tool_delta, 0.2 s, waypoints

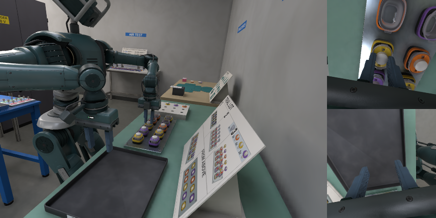R -171 283 468, 3 99 11, -97 0 24, 50. L -53 356 862, 0 100 0, 97 0 -26, 22. Base. Camera 414, 2 31 95, 100 -7 0

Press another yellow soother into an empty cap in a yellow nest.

R500499500500500500500 L501500505501500500490 B500500500
